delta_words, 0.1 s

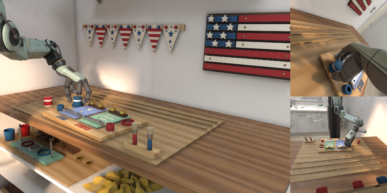R -311 318 1184, 1 100 -1, 99 -1 -15, 53, tips 20 20 149, 31 93 150, 8 93 150, -13 48 75. Base. Camera 380, 0 24 97, 100 -2 0

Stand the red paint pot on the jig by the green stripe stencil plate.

R left 4 up 31 away 2 tipaway 0 open 1t500500500i500500500m500500500r500500503 B500500500
